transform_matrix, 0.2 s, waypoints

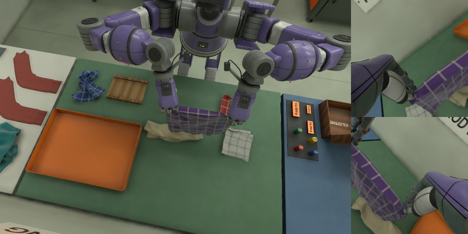R 470 -80 301, -7 -2 -100, 94 34 -7, 0, tips 15 42 125, 21 53 126, 4 47 125, -13 47 122. L 469 140 301, -8 0 -100, -100 5 8, 0, tips 15 -37 125, 22 -50 126, 4 -51 126, -13 -47 122. Base. Camera 780 -17 971, -37 -5 -93, -19 98 2
right matrix: -0.344 0.936 -0.069 0.470 0.939 0.344 -0.019 -0.080 0.006 -0.071 -0.997 0.301; gripper: 0.000; thumb: 0.015 0.042 0.125; index: 0.021 0.053 0.126; middle: 0.004 0.047 0.125; ring: -0.013 0.047 0.122
left matrix: -0.047 -0.995 -0.083 0.469 -0.999 0.047 0.003 0.140 0.001 0.083 -0.997 0.301; gripper: 0.000; thumb: 0.015 -0.037 0.125; index: 0.022 -0.050 0.126; middle: 0.004 -0.051 0.126; ring: -0.013 -0.047 0.122
base: 0.000 0.000 0.000

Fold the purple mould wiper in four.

right matrix: -0.352 0.933 -0.069 0.473 0.936 0.352 -0.019 -0.083 0.006 -0.071 -0.997 0.293; thumb: 0.016 0.053 0.122; index: 0.021 0.046 0.124; middle: 0.005 0.044 0.124
left matrix: -0.047 -0.995 -0.083 0.473 -0.999 0.047 0.003 0.138 0.001 0.083 -0.997 0.293; thumb: 0.016 -0.048 0.121; index: 0.021 -0.043 0.123; middle: 0.005 -0.047 0.124; ring: -0.013 -0.048 0.122
